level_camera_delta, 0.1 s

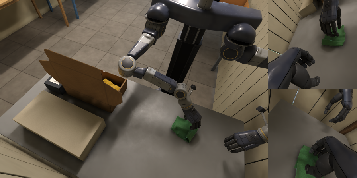R 361 806 357, 4 100 -4, 72 -6 -69, 35, tips 15 22 124, 21 71 126, 4 73 126, -13 72 122, -27 75 109. L 518 740 218, 0 100 0, 99 0 14, 40, tips 15 -19 124, 21 -74 126, 4 -74 126, -12 -75 122, -27 -77 109. Base. Camera 1642, 3 81 59, 100 -4 0

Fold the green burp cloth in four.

R496484479501493502494t500504500i500496499m500497500r500499499l500496500 L500500500500500500499t500500500i500500500m500500500r500500500l500500500 B500500500
